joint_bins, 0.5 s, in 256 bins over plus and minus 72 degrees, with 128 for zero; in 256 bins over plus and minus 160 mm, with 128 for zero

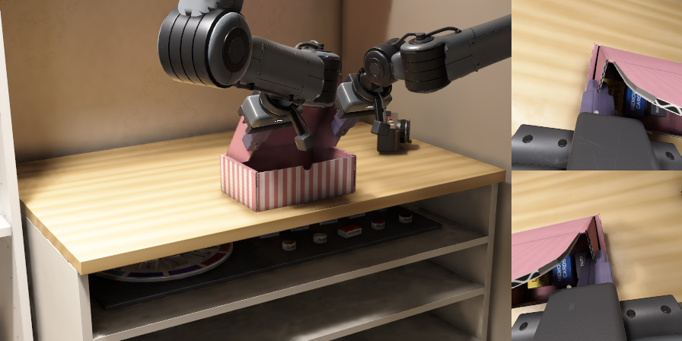R joints -8 24 -64 103 55 -42 18, 350 -99 125, 71 0 -70, -2 -100 -1, 2. L joints -9 22 -61 102 54 -40 16, 350 93 124, 71 0 -70, 2 -100 2, 2. Torso joints 644. Base. Camera -960 805 527, 84 -46 -29, -48 -87 -1

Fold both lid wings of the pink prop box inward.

127 129 127 126 128 134 129 1 127 128 127 126 129 134 128 1 128 128 128 128
